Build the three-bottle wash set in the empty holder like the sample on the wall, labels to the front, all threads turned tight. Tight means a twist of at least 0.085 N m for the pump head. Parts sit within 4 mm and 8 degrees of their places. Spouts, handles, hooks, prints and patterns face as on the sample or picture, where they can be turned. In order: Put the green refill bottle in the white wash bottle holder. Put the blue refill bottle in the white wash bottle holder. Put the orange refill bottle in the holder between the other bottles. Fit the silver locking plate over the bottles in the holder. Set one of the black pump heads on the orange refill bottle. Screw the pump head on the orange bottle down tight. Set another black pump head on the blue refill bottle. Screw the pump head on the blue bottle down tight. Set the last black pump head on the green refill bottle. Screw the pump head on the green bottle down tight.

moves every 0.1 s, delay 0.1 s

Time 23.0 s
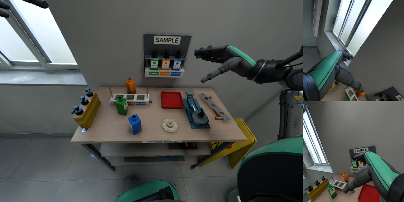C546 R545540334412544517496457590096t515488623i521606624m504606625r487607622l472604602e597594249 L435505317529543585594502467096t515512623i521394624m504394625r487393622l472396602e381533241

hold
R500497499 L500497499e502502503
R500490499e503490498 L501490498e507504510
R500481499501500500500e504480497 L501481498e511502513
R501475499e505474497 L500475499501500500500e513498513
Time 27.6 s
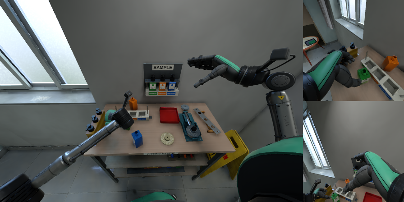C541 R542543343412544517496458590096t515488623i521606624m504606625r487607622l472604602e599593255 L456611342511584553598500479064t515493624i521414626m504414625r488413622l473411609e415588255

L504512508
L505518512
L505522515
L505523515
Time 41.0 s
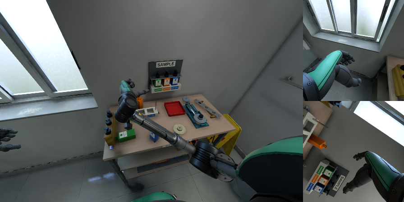C541 R481576359551526582415502552096t515488623i523606624m506606625r491540566l479539559e550598285 L377588294535582545579500439064t515493625i521414625m504414626r487413621l473414609e386507185

R464527480477504530500e487486516
R468525479478506526500e488486516
R471522478479508523500e488486514
R475520478480510521500e489487513
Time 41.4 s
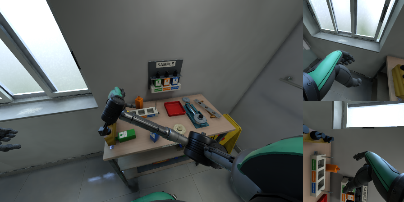C541 R465589350537567564421485560096t515488623i523606624m506606625r491540566l479539559e545592292 L377588294535582545579500439064t515493625i521414625m504414626r487413621l473414609e386507185

R480517479481511518500e490486512
R484515481482512515500e491487511
R487512482484513513500e491487510
R489511483486513511500e492488509
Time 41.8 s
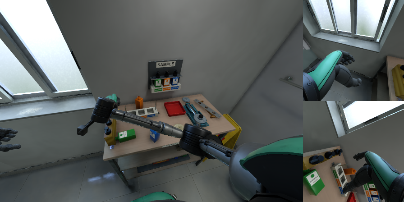C541 R457597340526589538437486576096t515488623i523606624m506606625r491540566l479539559e540587297 L377588294535582545579500439064t515493625i521414625m504414626r487413621l473414609e386507185

R491509485488512509500e492489508
R494508486489512507500e493490507
R496506488491511505500e494491506
R497504491492510504500e495492505
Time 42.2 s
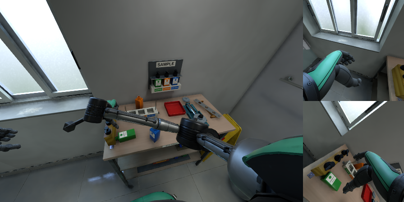C541 R453601333520596518453493588096t515488623i523606624m506606625r491540566l479539559e537582301 L377588294535582545579500439064t515493625i521414625m504414626r487413621l473414609e387507185

R497504492494509504500e496493504
R498503494495507503500e497494503
R499502496496505502500e497495502
R500501497498504501500e498497501
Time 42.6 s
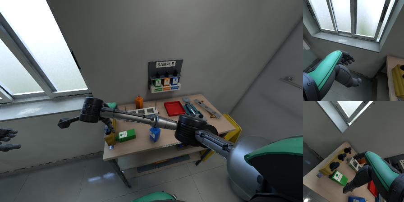C541 R452603330517598508464499593096t515488623i523606624m506606625r491540566l479539559e535579303 L377588294535582545579500439064t515493625i521414625m504414626r487413621l473414609e387507185

hold
R500500499499501500500
hold
R500500500500500500500
